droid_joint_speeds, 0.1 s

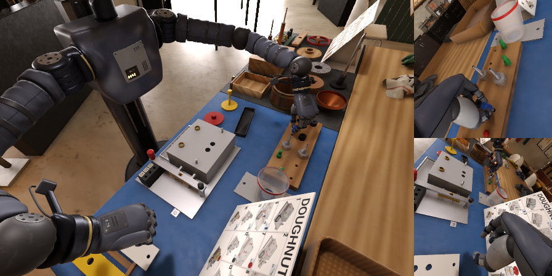R joints 83 67 -76 80 118 -77 -59, 543 -371 167, 0 0 -100, 34 94 0, 18, tips 15 24 124, 15 70 125, 6 44 74, -10 40 66, -21 38 59. L joints 75 40 -75 63 92 -55 -25, 691 246 67, 0 0 -100, -75 67 0, 2, tips 15 -34 124, 17 -59 125, 7 -44 66, -10 -40 59, -21 -39 53. Torso joints 620. Base. Camera 762 -371 625, -43 50 -75, 80 60 -5

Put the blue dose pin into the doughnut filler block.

[0.00, 0.00, 0.00, 0.00, 0.00, 0.00, 0.00, 0.80, 0.000, 0.000, 0.000, 0.000, 0.000, 0.000, 0.000, 0.000, 0.000, 0.000, 0.000, 0.000, 0.000, 0.000, 0.000, 0.14, 0.07, 0.03, 0.19, -0.05, -0.15, 0.19, 1.00, 0.000, 0.000, 0.000, 0.000, 0.000, 0.000, 0.000, 0.000, -0.014, 0.000, 0.000, 0.000, -0.005, -0.007, -0.011, 0.000, 0.000, 0.000, 0.00]
